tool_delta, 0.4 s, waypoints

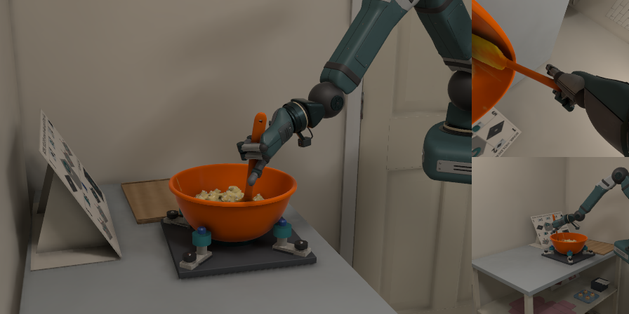R -17 342 1197, -96 23 13, -8 23 -97, 0, tips 65 95 80, 23 46 56, 5 45 53. Base. Camera 606, 0 28 96, 100 0 0

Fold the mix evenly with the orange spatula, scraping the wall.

R527419472509497521500t494503499i500502499m500503499 B500500500
